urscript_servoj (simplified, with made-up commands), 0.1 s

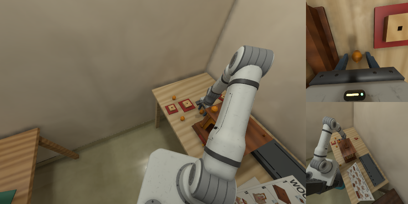R joints 8 53 105 0 22 45, 571 -71 24, 0 0 -100, 80 60 0, 56. Torso joints 537. Base. Camera -5 169 819, 57 15 -81, 26 -97 0
servoj([0.1400, 0.9292, 1.8296, 0.0062, 0.3873, 0.7851])
rq_move(126)
set_torso([0.537])
set_base([0.000, 0.000, 0.0000])

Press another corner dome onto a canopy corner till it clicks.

servoj([0.1401, 0.9373, 1.8283, 0.0062, 0.3796, 0.7849])
